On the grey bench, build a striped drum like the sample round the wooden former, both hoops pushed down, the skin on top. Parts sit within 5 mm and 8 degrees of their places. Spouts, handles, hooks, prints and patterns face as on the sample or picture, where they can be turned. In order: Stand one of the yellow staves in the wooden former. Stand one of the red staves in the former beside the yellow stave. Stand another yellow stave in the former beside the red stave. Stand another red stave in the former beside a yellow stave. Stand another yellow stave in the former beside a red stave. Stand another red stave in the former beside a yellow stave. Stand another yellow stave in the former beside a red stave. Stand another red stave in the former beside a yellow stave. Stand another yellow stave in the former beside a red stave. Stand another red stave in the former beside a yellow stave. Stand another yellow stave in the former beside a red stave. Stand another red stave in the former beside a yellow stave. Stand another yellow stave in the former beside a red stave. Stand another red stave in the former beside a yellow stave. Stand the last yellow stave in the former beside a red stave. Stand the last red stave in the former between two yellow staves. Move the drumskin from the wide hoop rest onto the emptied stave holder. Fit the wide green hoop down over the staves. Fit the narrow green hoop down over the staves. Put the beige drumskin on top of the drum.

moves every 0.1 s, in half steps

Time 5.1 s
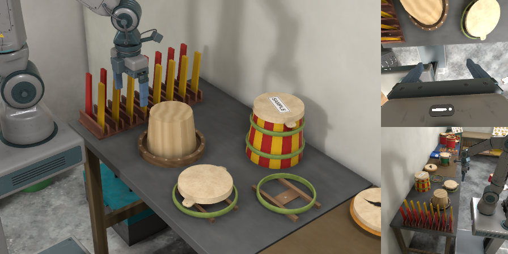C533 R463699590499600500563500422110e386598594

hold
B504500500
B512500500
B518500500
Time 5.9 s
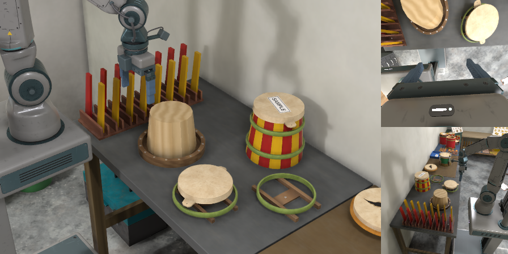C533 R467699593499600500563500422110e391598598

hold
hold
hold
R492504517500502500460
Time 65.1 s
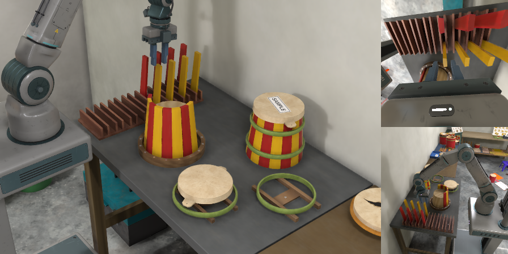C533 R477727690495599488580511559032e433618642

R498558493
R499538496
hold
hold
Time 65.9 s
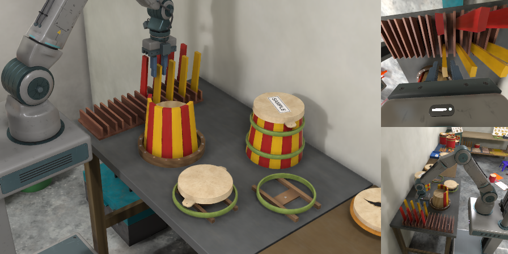C533 R477735689495599489580511559013e436620645

hold
hold
R500496500
R500478500
R502456500
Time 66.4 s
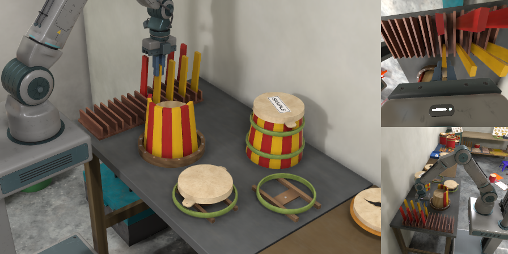C533 R477734689495599489580511559010e435620644

R502432500
R499424496500504500500
R492434475500516500500
R485452451500532502500
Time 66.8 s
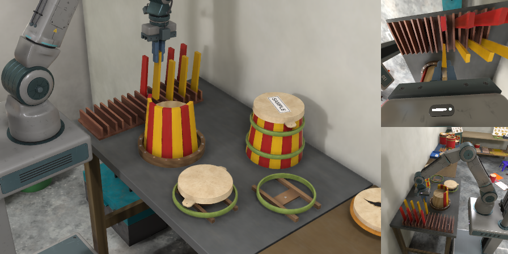C533 R477720688495599489582510556010e430614639

R477472426500552502500
R472486413500570500500
R465496405500580500500
R466502401498582501500
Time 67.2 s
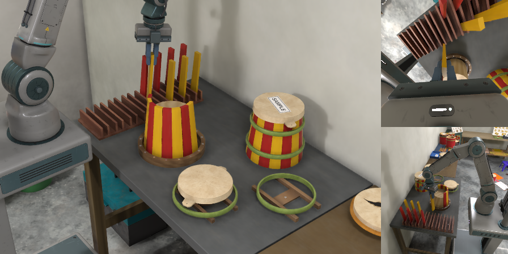C533 R471717671491599493598510516010e422607629

R471510400498580501500
R479516402500578502500
R495524410500570500500
R511530422500556500500
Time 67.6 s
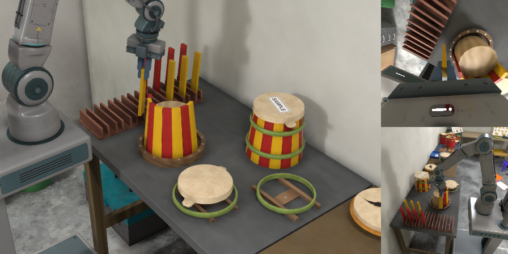C533 R467720652488599498592511463010e416603620

R523534448498534500500
R528530470
R520518486
R509506496500500500500
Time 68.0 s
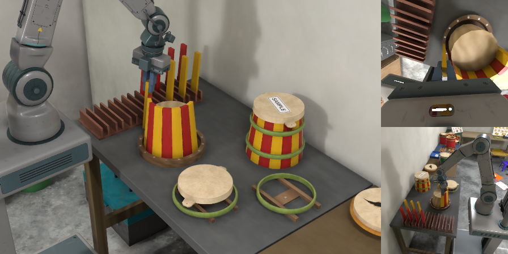C533 R471726644488599499585510449010e421605620

hold
hold
R500500500
R503504497
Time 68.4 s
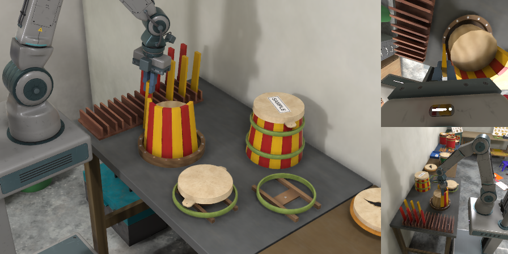C533 R471726644488599500585510449010e421605621

R510514492
R515524491
R512532493
R505532495
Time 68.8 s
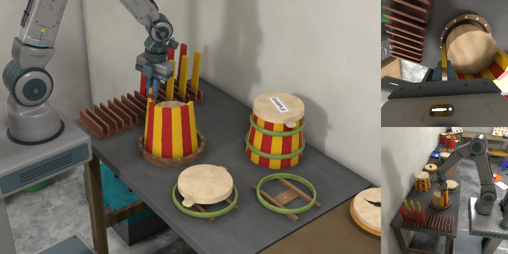C533 R473731643488599500585511449010e425607622

R500532498
R499524498
hold
R500502500
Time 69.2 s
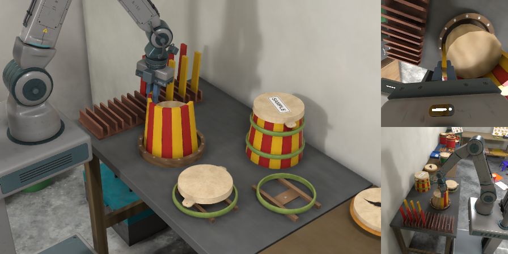C533 R473734642488599500585511449010e428608623

hold
hold
R500502500500500500522
hold
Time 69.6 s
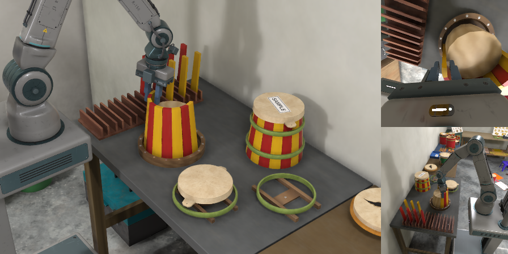C533 R473735642487599499585511449032e428608624

hold
hold
R500488500
R504470499
R506448501
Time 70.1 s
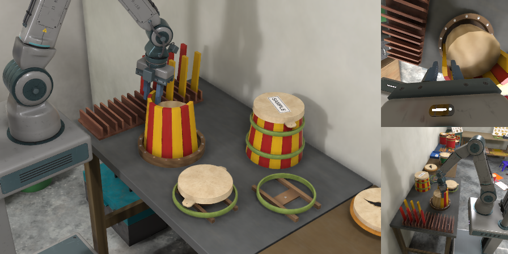C533 R474732643487599499585511449032e427608623

R507430506
R504430526500492500500
R498442551500480500500
R491464580500462500500
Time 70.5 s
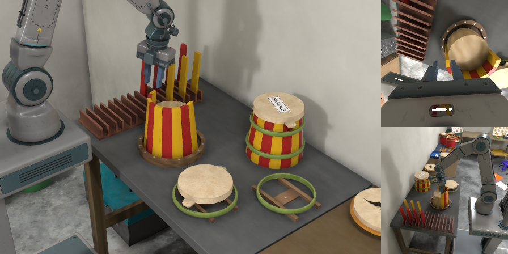C533 R474719647488599499588510454032e420605620

R485482603500444500500
R481494621500432500500
R479500627500428500500
R479500629500428500500
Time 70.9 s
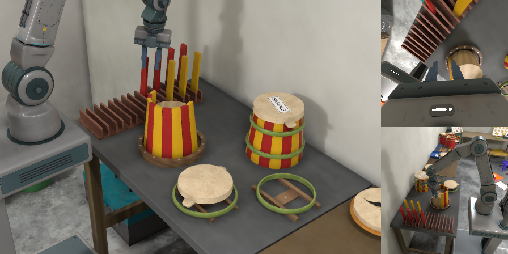C533 R471717670489599494599510495032e422607628

R479500629502428500500
R479502627502428500500
R481506619500432500500e516536568
R483516603500444500500
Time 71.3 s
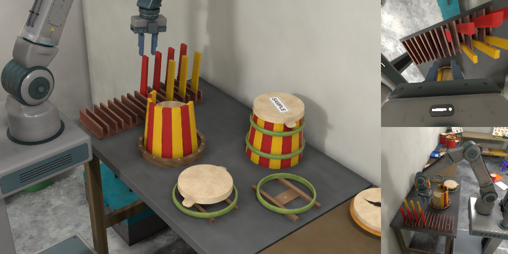C533 R467717695493599489589511543032e426614641

R484532581500462500500
R490552549502480500500
R493568521502492500500
R495568503
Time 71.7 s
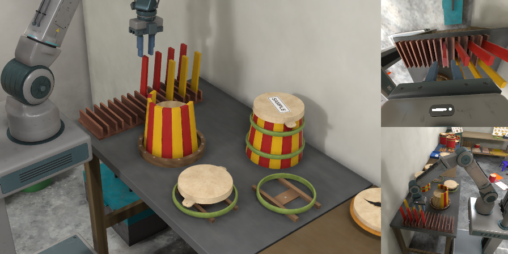C533 R465727707495599488580511559032e430621650

R497558495
R499538494
R499518496
hold
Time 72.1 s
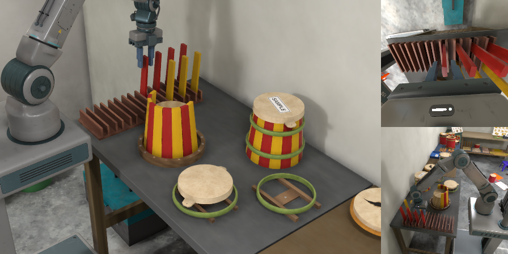C533 R465735706495599488580511559032e432623653

hold
hold
R500500500500500500468
hold
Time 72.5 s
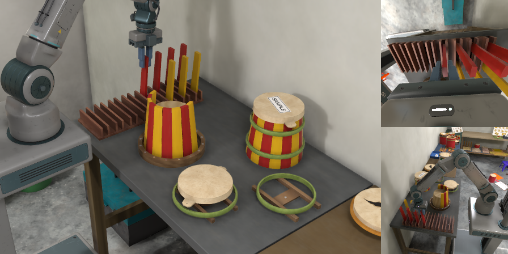C533 R464735706495599489580511559010e432623653

hold
hold
R500496500
R500480500
R502460500
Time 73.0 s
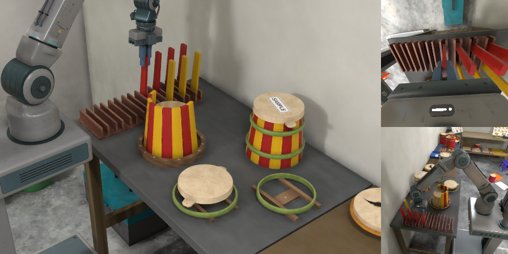C533 R464733706495599488580511559010e431623652

R502438500
R502426499500502500500
R504432483500510500500
R507450463500522500500
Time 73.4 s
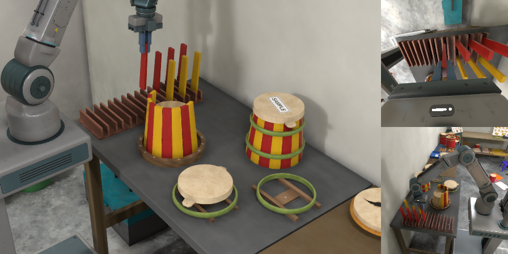C533 R465720704495599489582511556010e428618647

R511468439500542500500
R512482425500560500500
R512492416500572500500
R510498416500574502500
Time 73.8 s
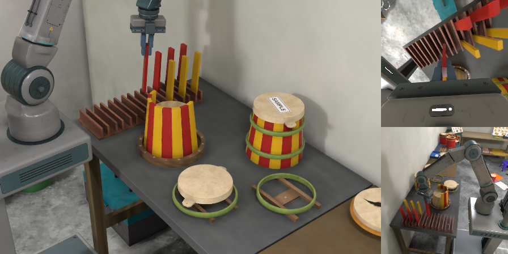C533 R467717689491599492598510517010e424612638

R510500416498576501500
R510502416498576500500
R510504416500576500500
R512506416500574500500
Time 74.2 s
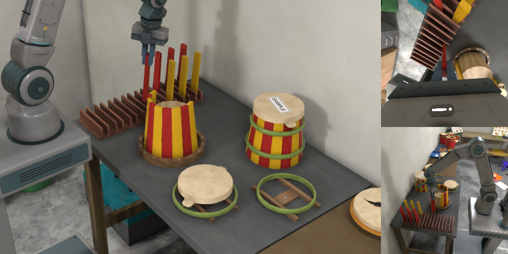C533 R469717672488599498593511465010e421607630

R516510417500574500500
R517516422500572500500
R520522425500566500500
R525528430498552501500
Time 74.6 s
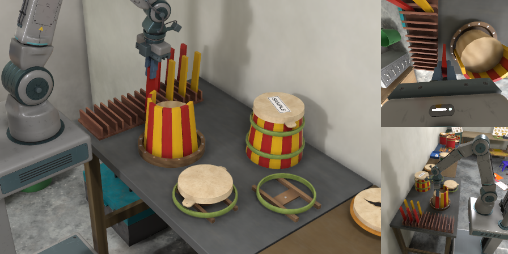C533 R473721657489599504567510426010e420605624

R527530447498530501500
R523528464500512500500
R513518482
R504506493
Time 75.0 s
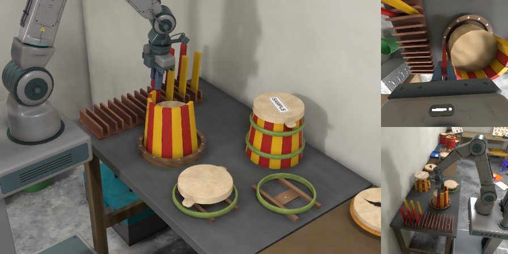C533 R476726650489599505559511420010e424607624

hold
hold
R506508493
R509518488
R510528486
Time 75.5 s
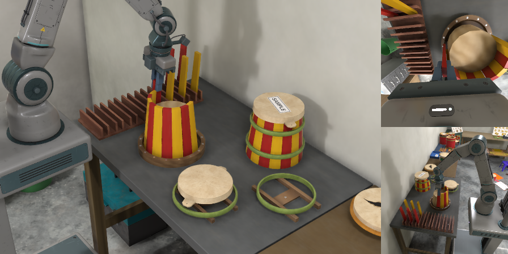C533 R477727649489599505560510420010e425607624

R504532491
R501532494
R500530498
R500518500
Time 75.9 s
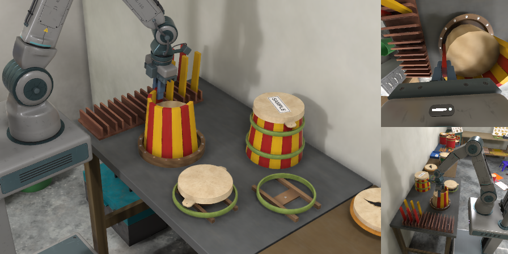C533 R478734648489599505560510420010e429609626

hold
hold
hold
R500500500
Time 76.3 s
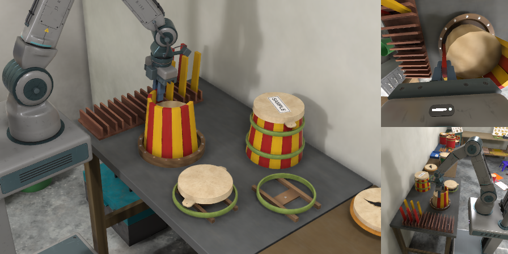C533 R478734648489599505560510420010e430610626

R500500500500500500522
hold
hold
hold
R500490500
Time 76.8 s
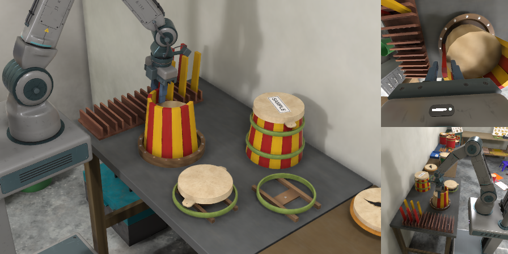C533 R478734648489599505560510420032e430610626

R502472499
R506450499
R508432502
R511432515500490500500
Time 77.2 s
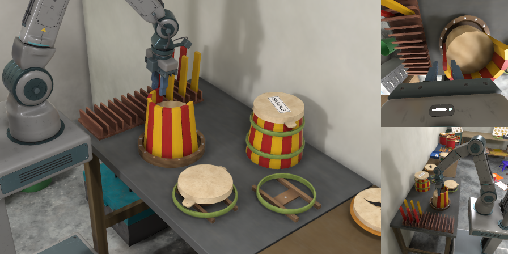C533 R479726648489599505560510420032e425607623

R512444536500472500500
R515464557500452500500
R515480574500438500500
R514490578498428500500
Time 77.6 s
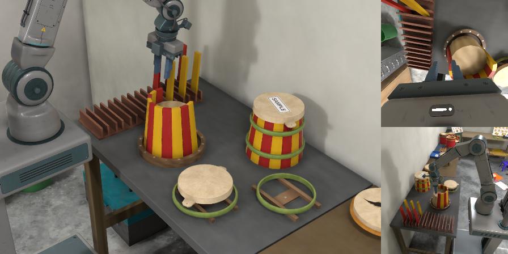C533 R482717658488599501580510441032e425607625

R512498579500424500500
R513500581500424500500e526524543
R513500581500426500500e524526545
R513500581500426500500
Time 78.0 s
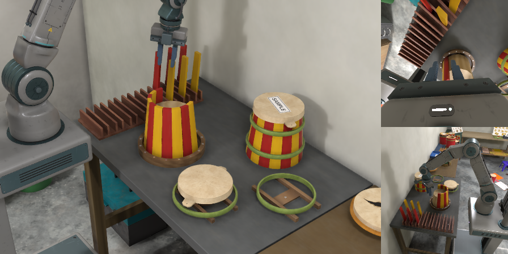C533 R484717674489599494599510489032e430612634

R514502579500426500500
R516504578500426500500
R514508578500426500500
R512518571502436500500
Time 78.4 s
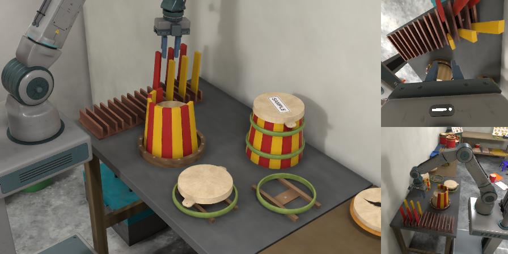C533 R487718690492599489591511539032e436619642

R508532560502454500500
R505550538500474500500
R500566516
R500568500500498498500
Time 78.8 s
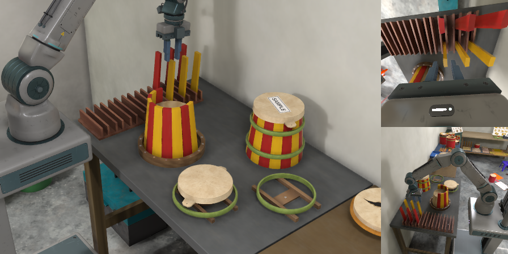C533 R488727698495599488580512559032e440626648

R498558493
R499538496
R499518498
hold
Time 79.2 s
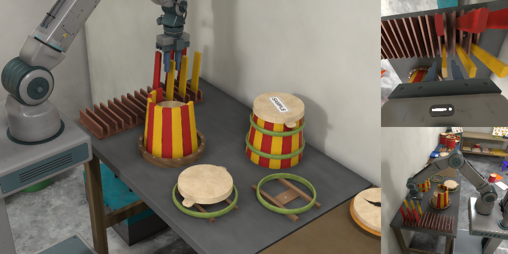C533 R488736698495599488580511559032e442628650

hold
hold
R500498500500500500468
hold
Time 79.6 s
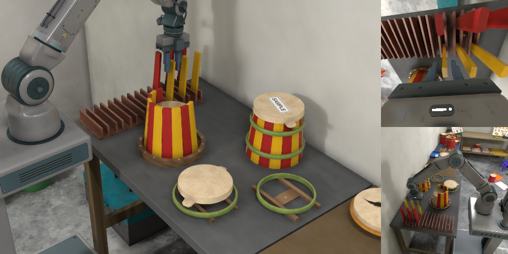C533 R488735698495599488580511559032e442628650

hold
hold
R500498500
R500480500
R502458500
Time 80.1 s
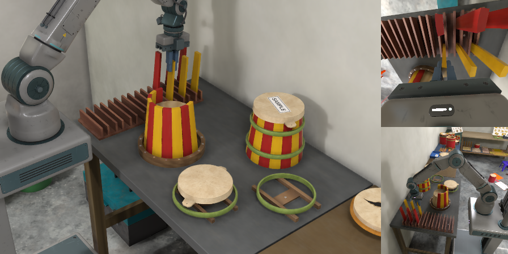C533 R488735698495599488580511559010e442628649

R502436500
R501428496500502500500
R499436485500514500500
R496452472500530500500
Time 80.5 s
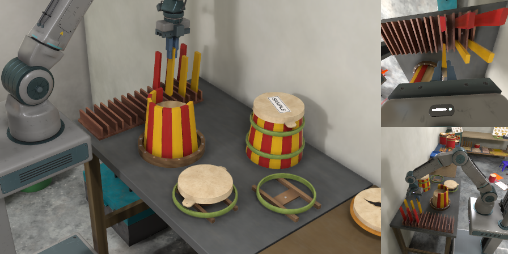C533 R488721697495599488582511556010e438623645

R494472457500552502500
R491482451500568500500
R491490444500576500500
R490496446500578500500
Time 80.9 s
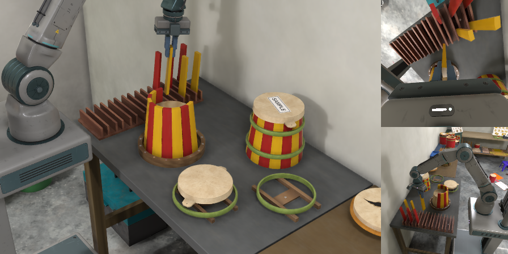C533 R487717687491599492598510517010e434617640

R490500446500578502500
R490502446500576502500
R489502446500576500500
R490504446500578500500
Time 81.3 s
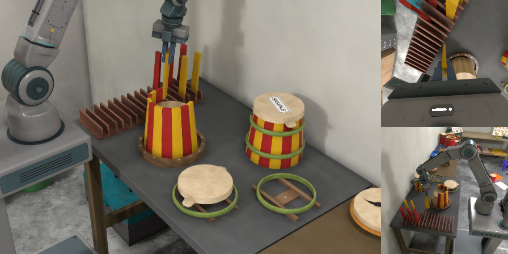C533 R485717677488599498593511465010e430613635

R490508446498578500500
R492510447498576501500
R494512449500576500500
R496514450500576500500
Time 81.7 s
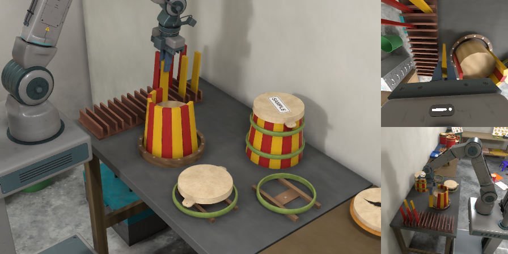C533 R483719666488599504561510422010e427609630

R498520448500570500500
R502524451500558500500
R507526456500536500500
R509524465
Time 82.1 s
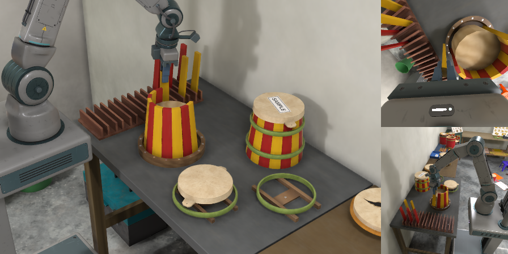C533 R483724656491599508526510404010e426608628

R505516479
hold
hold
R500498500500500500500
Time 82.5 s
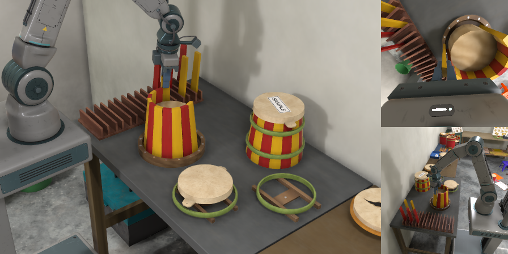C533 R484726654491599508525510404010e427609627

R502500500
R501504496e500502508
R503514488
R502524484
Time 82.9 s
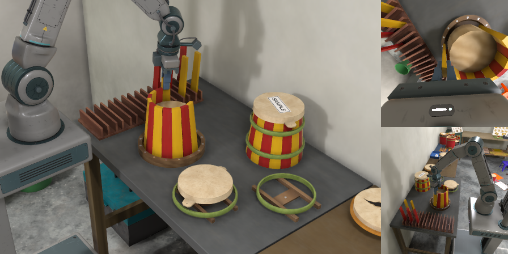C533 R484727652491599508525510404010e427609628

R503532486
R500534492
R500532498
R498524500
